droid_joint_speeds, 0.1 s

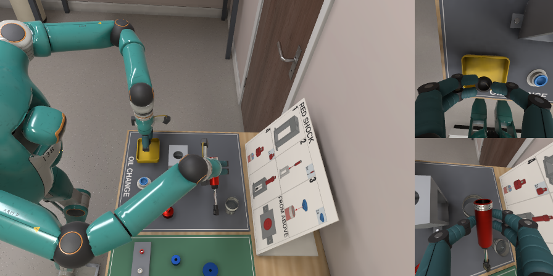R joints 77 40 -55 69 -91 62 -140, 631 -50 133, 29 53 -80, 95 -10 28, 23, tips 0 -20 145, 12 20 146, -12 20 146. L joints 78 46 -69 108 -99 89 -10, 408 100 58, 0 1 -100, 6 -100 -1, 20, tips 0 20 129, 12 -17 131, -12 -18 131. Torso joints 486. Base. Camera 543 -592 972, 7 62 -78, 100 -2 7

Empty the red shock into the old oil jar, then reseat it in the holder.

[0.36, -0.20, -0.30, -0.22, -0.24, 0.35, -0.08, 0.94, 0.000, 0.000, 0.000, 0.000, 0.000, 0.000, 0.000, 0.000, 0.000, 0.00, 0.00, 0.00, 0.00, 0.00, 0.00, 0.00, 0.95, 0.000, 0.000, 0.000, 0.000, 0.000, 0.000, 0.000, 0.000, 0.000, 0.000, 0.000, 0.000, 0.00]
